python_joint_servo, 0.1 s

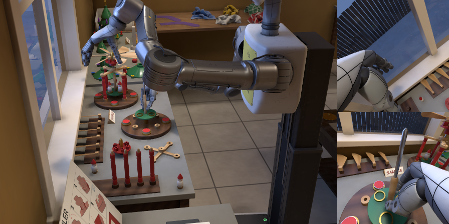R joints -1 35 -15 127 8 -78 76, 542 -337 112, 25 32 -91, 80 -60 1, 3, tips 16 36 134, 17 61 136, 7 49 68, -11 46 60. L joints 93 39 -59 103 65 -98 79, 675 11 489, 0 0 -100, -100 0 0, 104, tips 9 10 133, 25 -112 135, 6 -113 135, -11 -113 131. Torso joints 775. Base. Camera 468 1440 1015, -2 -89 -47, -100 3 -2
right.servo_j([-0.014, 0.617, -0.258, 2.224, 0.147, -1.357, 1.327])
right.gripper.move(0.003)
right.move_thumb(0.016, 0.036, 0.134)
right.move_index(0.017, 0.061, 0.136)
right.move_middle(0.007, 0.049, 0.068)
right.move_ring(-0.011, 0.046, 0.060)
left.servo_j([1.627, 0.677, -1.032, 1.796, 1.141, -1.711, 1.372])
left.gripper.move(0.104)
left.move_thumb(0.009, 0.010, 0.133)
left.move_index(0.025, -0.112, 0.135)
left.move_middle(0.006, -0.113, 0.135)
left.move_ring(-0.011, -0.113, 0.131)
torso.move(0.775)
base.move(0.000, 0.000, 0.000)

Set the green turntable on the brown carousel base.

right.servo_j([-0.027, 0.608, -0.258, 2.203, 0.144, -1.324, 1.323])
right.gripper.move(0.000)
right.move_thumb(0.016, 0.048, 0.131)
right.move_index(0.019, 0.049, 0.132)
